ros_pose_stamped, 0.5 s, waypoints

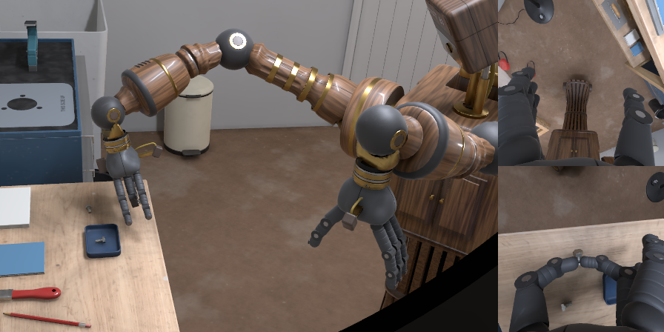R 477 -618 37, -5 31 -95, 71 68 18, 1, tips 0 -13 129, 23 90 139, 0 6 131, -23 90 139. L 667 -2 289, 0 0 -100, 0 -100 0, 126, tips 0 76 145, 23 -74 147, 0 -74 147, -23 -74 147. Camera 1606 293 994, -76 -41 -50, -52 85 9
right_pose: {position: {x: 0.4773, y: -0.6184, z: 0.0373}, orientation: {x: -0.376, y: -0.913, z: -0.134, w: 0.083}}
right_gripper: {position: 0.0011}
right_thumb: {thumb_x: 0.0000, thumb_y: -0.0129, thumb_z: 0.1286}
right_index: {index_x: 0.0230, index_y: 0.0904, index_z: 0.1385}
right_middle: {middle_x: 0.0000, middle_y: 0.0059, middle_z: 0.1309}
right_ring: {ring_x: -0.0230, ring_y: 0.0904, ring_z: 0.1385}
left_pose: {position: {x: 0.6666, y: -0.0023, z: 0.2891}, orientation: {x: -1.000, y: 0.000, z: 0.001, w: 0.000}}
left_gripper: {position: 0.1261}
left_thumb: {thumb_x: 0.0000, thumb_y: 0.0758, thumb_z: 0.1449}
left_index: {index_x: 0.0230, index_y: -0.0741, index_z: 0.1465}
left_middle: {middle_x: 0.0000, middle_y: -0.0741, middle_z: 0.1465}
left_ring: {ring_x: -0.0230, ring_y: -0.0741, ring_z: 0.1465}

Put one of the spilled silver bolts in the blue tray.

right_pose: {position: {x: 0.5279, y: -0.6063, z: 0.0521}, orientation: {x: -0.457, y: -0.879, z: -0.122, w: 0.059}}
right_gripper: {position: 0.0003}
right_thumb: {thumb_x: 0.0000, thumb_y: -0.0113, thumb_z: 0.1270}
right_index: {index_x: 0.0230, index_y: 0.0910, index_z: 0.1381}
right_middle: {middle_x: 0.0000, middle_y: 0.0029, middle_z: 0.1295}
right_ring: {ring_x: -0.0230, ring_y: 0.0910, ring_z: 0.1380}
left_pose: {position: {x: 0.6665, y: -0.0021, z: 0.2894}, orientation: {x: -1.000, y: 0.000, z: 0.000, w: 0.000}}
